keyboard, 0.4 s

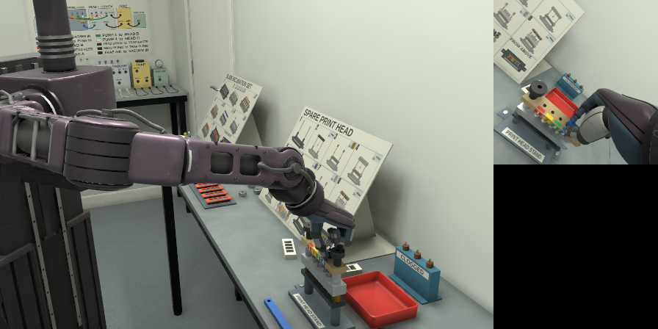R 133 417 735, 3 100 1, 94 -3 33, 2, tips 13 29 104, 13 50 105, 5 37 56, -9 35 50, -18 34 45. Base. Camera 559, -1 33 95, 100 3 0

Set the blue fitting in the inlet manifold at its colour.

> z9 thumb -1 -13 2 index -2 13 2 ring 0 0 1 little 0 -1 1
